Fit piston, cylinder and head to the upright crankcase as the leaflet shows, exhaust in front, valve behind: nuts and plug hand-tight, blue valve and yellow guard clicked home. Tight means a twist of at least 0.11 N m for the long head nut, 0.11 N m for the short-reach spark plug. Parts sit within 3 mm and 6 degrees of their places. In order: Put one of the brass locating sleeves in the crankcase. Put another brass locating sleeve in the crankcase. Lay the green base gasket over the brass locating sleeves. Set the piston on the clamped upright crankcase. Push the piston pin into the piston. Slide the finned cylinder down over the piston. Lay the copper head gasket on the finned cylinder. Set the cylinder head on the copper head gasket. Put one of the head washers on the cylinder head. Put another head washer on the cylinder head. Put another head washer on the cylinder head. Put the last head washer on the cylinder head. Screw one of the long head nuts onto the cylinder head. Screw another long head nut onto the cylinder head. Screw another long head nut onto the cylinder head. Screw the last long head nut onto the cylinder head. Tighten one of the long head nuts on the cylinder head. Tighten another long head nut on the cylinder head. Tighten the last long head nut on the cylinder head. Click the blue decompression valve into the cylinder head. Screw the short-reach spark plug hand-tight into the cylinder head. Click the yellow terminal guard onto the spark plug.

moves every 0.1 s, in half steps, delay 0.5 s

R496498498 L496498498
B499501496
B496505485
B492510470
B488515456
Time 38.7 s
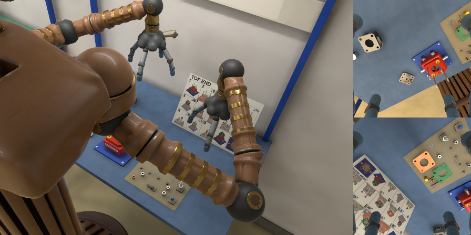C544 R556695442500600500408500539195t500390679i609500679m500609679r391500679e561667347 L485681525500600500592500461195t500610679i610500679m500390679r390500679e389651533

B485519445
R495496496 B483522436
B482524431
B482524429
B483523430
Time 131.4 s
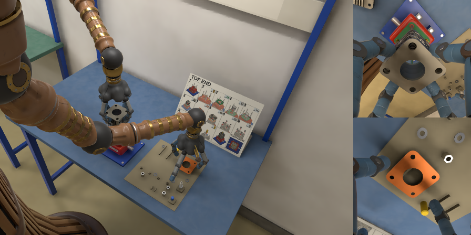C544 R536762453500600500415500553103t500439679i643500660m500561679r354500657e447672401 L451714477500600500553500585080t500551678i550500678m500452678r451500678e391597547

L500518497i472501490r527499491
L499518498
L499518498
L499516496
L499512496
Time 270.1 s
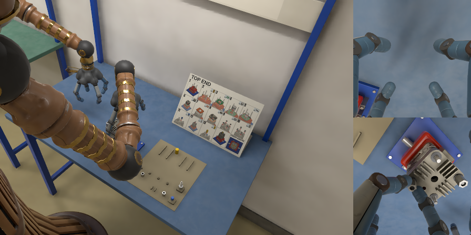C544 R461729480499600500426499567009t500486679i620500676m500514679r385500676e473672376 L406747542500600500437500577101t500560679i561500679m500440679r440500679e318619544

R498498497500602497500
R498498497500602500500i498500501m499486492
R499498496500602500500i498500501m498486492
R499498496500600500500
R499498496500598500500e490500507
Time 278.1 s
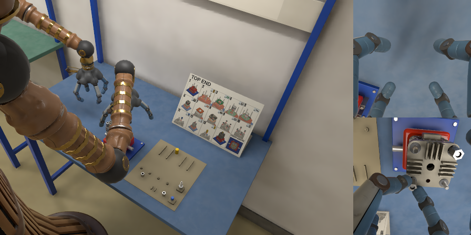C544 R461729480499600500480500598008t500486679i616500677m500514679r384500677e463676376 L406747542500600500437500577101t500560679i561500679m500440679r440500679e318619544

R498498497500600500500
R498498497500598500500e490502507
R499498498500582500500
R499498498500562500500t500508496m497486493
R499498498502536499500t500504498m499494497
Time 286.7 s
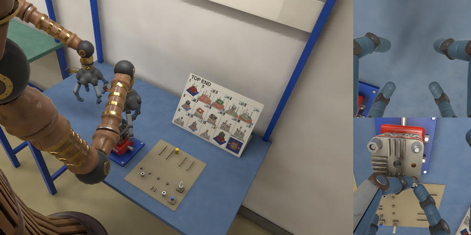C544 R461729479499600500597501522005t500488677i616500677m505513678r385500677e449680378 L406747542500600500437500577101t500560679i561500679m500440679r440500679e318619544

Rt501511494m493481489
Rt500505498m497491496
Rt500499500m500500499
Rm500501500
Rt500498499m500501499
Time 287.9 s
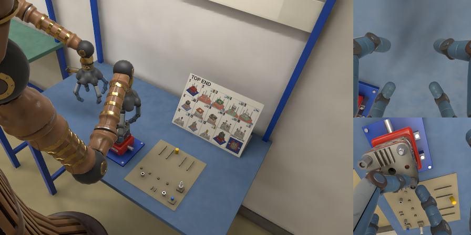C544 R461729479500600500600500494013t500484678i616500677m505517679r385500677e447681378 L406747542500600500437500577101t500560679i561500679m500440679r440500679e318619544

Ri514500490r488500492
R500498497t500499500i511500492r491500493
R500478497
R501452494500498500500t500497500i502500498m499502500
R512456472500474500500i502500498m499503500e515498494
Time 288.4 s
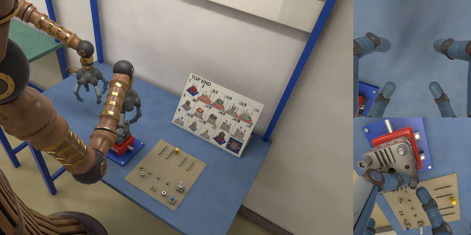C544 R461729479500600500600500494020t500481678i630500669m502520678r370500669e447681378 L406747542500600500437500577101t500560679i561500679m500440679r440500679e318619544

R526480447500444500500r499500499
R533500434498432501500
R532512432498430501500
R531520433499430498500
R529520437499432498500i503500497
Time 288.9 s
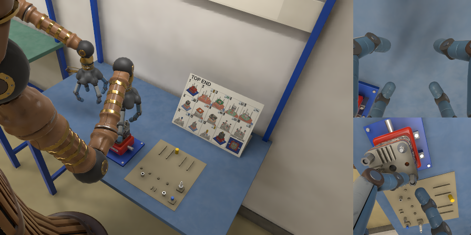C544 R461724479500600500600500495022t500479678i644500660m500521678r355500658e448681379 L406747542500600500437500577101t500560679i561500679m500440679r440500679e318619544

R528520440499436498500
R531520440499436498500
R530520439499436498500
R530522439498436497500i504500496
R530532439498436497500
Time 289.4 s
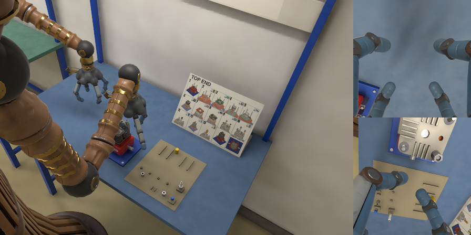C544 R469724464500600501585500552026t500477679i644500660m500523678r354500658e441684367 L406746542500600500437500577101t500560679i561500679m500440679r440500679e318619544

R528546440499438498500
R526556447499446498500e471500484
R519560461499460498500
R511562475499474498500
R507562483499486498500
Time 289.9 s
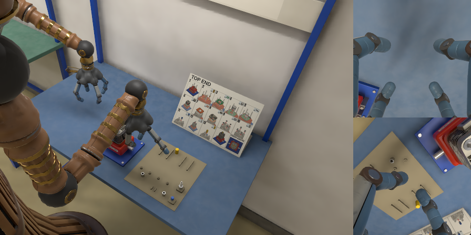C544 R476728450499600502545499589026t500477678i643500660m500523678r354500658e426686360 L406747542500600500437500577101t500560679i561500679m500440679r440500679e318619544

R502562489499492498500
R500564493
R499560496
R500550497
R500536497
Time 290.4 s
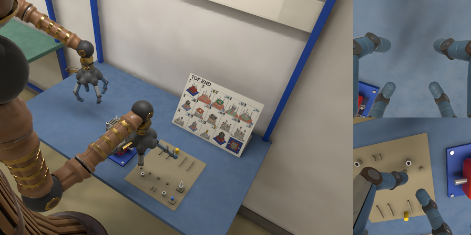C544 R483742437499600501498499600026t500477678i643500660m500523678r354500658e417686356 L406746542500600500437500577101t500560679i561500679m500440679r440500679e318619544

R498516497
R498502497
hold
hold
R503514498
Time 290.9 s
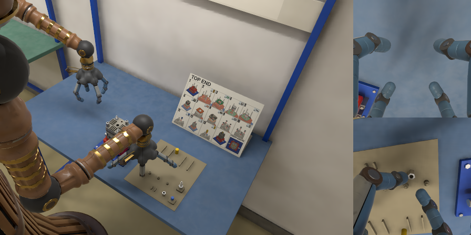C544 R483761436499600500492500600026t500477678i643500660m500523678r354500658e417686356 L406747542500600500437500577101t500560679i561500679m500440679r440500679e318619544

R505528496
R503530498
R500524497
R500512497
hold
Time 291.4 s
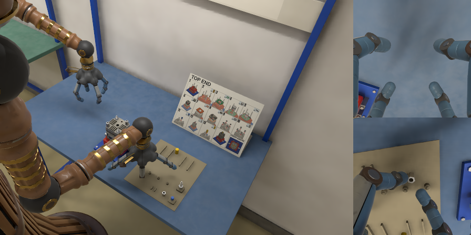C544 R483763436500600500492500600026t500477678i643500660m500523678r354500658e416686356 L406747542500600500437500577101t500560679i561500679m500440679r440500679e318619544

hold
Rt500504500i503500497m500496500
R499500498
Rt500504500m500496500
Rt500504500i503500497m500495500
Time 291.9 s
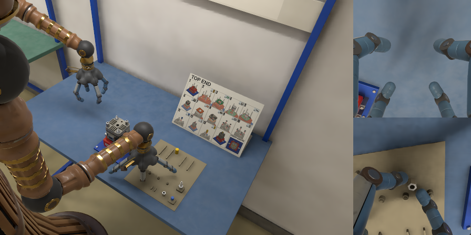C544 R484769436500600500492500600026t500477678i643500660m500523678r354500658e417686356 L406747542500600500437500577101t500560679i561500679m500440679r440500679e318619544

Rt500504500
Rt500504500m500495500
Rt500504500m500495500
Rt500501500m500497500
Rt500503498i503500497m500495497r501500501
Rt500507496i499500500m500489493r507500506
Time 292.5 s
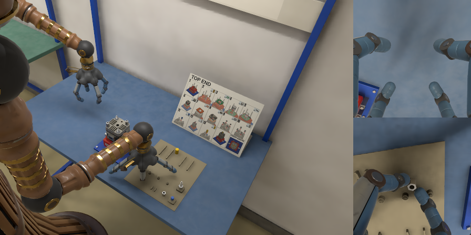C544 R484770436500600500492500600018t500481679i643500661m500519679r354500658e417686356 L406747542500600500437500577101t500560679i561500679m500440679r440500679e318619544

Rt500510494i496500504m500485491
Ri494500505m500487492r508500506
Rt500510494i494500504m500486492r508500506
R500488497i494500504r508500506
R500468497i495500504r508500505
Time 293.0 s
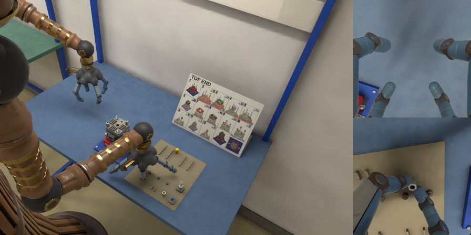C544 R484769436500600500492500600011t500485679i642500661m500516680r354500658e417686356 L406747542500600500437500577101t500560679i561500679m500440679r440500679e318619544

R499444496i493500504r508500505
R500420497r508500505
R499406498r508500505
R497400500500498500500i495500503r509500505
R492400503500484500500i494500503
